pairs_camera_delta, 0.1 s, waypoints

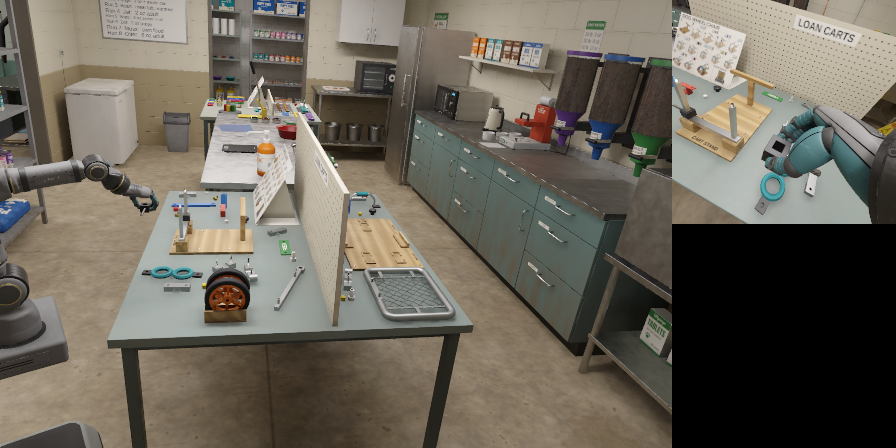R -613 -57 1553, -15 60 78, 98 1 18, 23, tips 13 20 105, 18 56 105, 4 56 106. Base. Camera 831, 8 -92 -38

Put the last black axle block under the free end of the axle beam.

position x=+1 y=+0 z=+0 rotation rx=+0.0 ry=-0.5 rz=+0.0 grip=-15 thumb thumb_x=+1 thumb_y=+15 thumb_z=-4 index index_x=-1 index_y=-10 index_z=-3 middle middle_x=+0 middle_y=-6 middle_z=-2 | base forward=+6 left=+12 turn_left=-0.1
